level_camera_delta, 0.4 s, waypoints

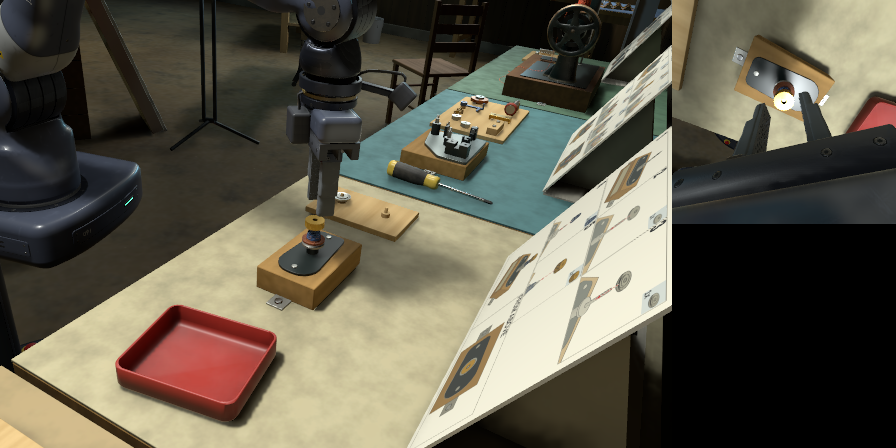R 10 307 615, 0 100 0, 28 0 -96, 35. Camera 424, 5 49 87, 100 -9 0

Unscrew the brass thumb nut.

R500503500500513500500
